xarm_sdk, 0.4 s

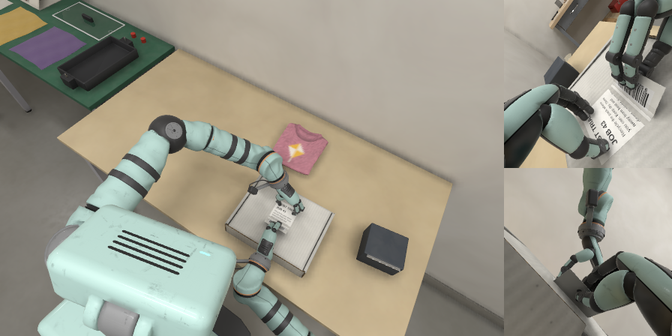R 461 -20 881, 83 4 -56, 56 9 83, 0, tips 13 36 103, 17 44 104, 4 44 105. L 540 -16 877, 4 -2 -100, -5 100 -2, 40, tips 13 -13 104, 18 -66 105, 3 -65 105. Base. Camera 104 -119 1745, 48 27 -84, 56 -82 5
right.set_servo_cartesian([461.2, -20.0, 881.4, 124.2, 3.0, 94.8])
right.set_gripper_position(0)
right.move_thumb(12.8, 35.5, 103.4)
right.move_index(17.3, 43.9, 104.3)
right.move_middle(4.2, 43.6, 105.0)
left.set_servo_cartesian([539.6, -15.5, 877.5, -179.0, 2.0, -177.2])
left.set_gripper_position(423)
left.move_thumb(12.6, -12.8, 104.0)
left.move_index(17.9, -65.6, 105.3)
left.move_middle(3.0, -65.5, 105.3)
base.move(0.0, 0.0, 0.0)

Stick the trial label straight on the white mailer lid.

right.set_servo_cartesian([461.3, -19.9, 881.3, 124.2, 3.0, 94.8])
right.move_thumb(13.9, 47.1, 98.5)
right.move_index(16.7, 35.5, 100.7)
right.move_middle(3.5, 39.4, 102.4)
left.set_servo_cartesian([540.2, -15.4, 872.5, -179.0, 2.0, -177.1])
left.move_thumb(13.3, -12.9, 104.5)
left.move_index(17.9, -65.4, 105.3)
